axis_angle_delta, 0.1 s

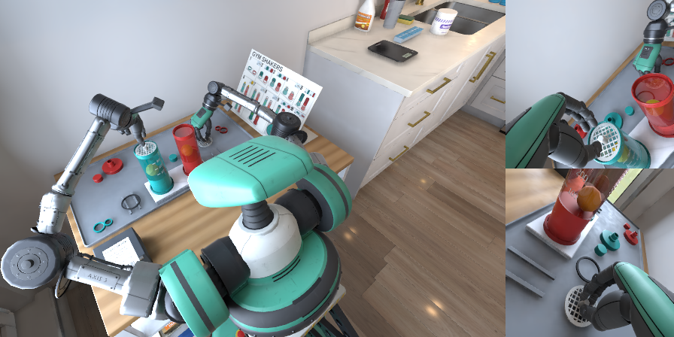R 684 -141 32, -1 -1 -100, -1 100 -1, 4, tips 15 38 124, 24 56 125, 7 57 125, -10 41 57, -22 41 52. L 565 114 258, 6 -3 -100, -96 26 -6, 22, tips 15 -29 124, 24 -65 125, 6 -66 125, -10 -40 66, -21 -39 60. Base. Camera -116 193 786, 53 -39 -75, -61 -79 -2

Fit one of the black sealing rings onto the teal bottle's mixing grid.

right position: -0.1 0.0 1.5; gripper: 0.0; thumb: 0.1 0.7 -0.2; index: -0.1 -0.3 -0.1; middle: 0.0 -0.4 -0.2; ring: 0.0 0.1 -0.1; little: 0.1 -0.1 0.1
left position: 0.0 0.0 0.0; thumb: 0.0 0.0 0.0; index: 0.0 0.0 0.0; middle: 0.0 0.0 0.0; ring: 0.0 0.0 0.0; little: 0.0 0.0 0.0
base: 0.0 0.0 0.0
